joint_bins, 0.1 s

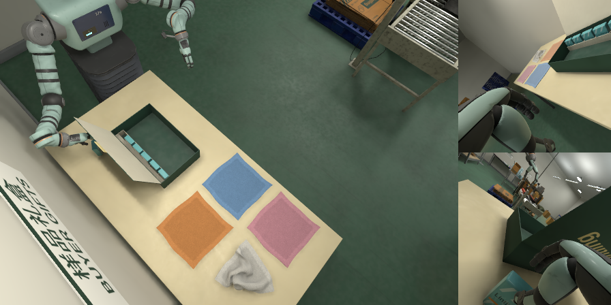R joints 36 29 29 79 120 -140 -9, 509 -357 102, 2 24 -97, 45 87 22, 43, tips 13 11 105, 18 67 105, 3 67 105. L joints 37 63 -15 127 78 -92 65, 496 243 202, 17 -4 -99, -95 25 -17, 43, tips 13 -11 104, 18 -67 105, 3 -67 105. Torso joints 237. Base. Camera 1297 -317 1257, -25 33 -91, 68 73 7

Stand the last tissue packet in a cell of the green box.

128 126 129 128 126 129 126 137 128 128 128 128 128 128 128 128 128 128 128 128 128 128 128 128 137 128 128 128 128 128 128 128 128 128 128 128 128 128
